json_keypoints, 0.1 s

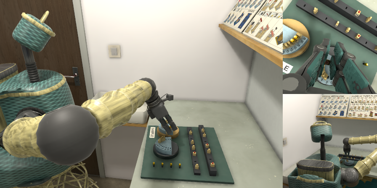R 665 -89 124, 47 6 -88, 14 -99 1, 12. Base. Camera 555 -885 646, -2 91 -40, 100 0 -4
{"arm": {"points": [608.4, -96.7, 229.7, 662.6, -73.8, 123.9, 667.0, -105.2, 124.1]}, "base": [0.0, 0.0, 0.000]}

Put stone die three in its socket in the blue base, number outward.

{"arm": {"points": [604.8, -94.5, 218.7, 658.6, -74.6, 112.8, 662.1, -94.3, 112.8]}}
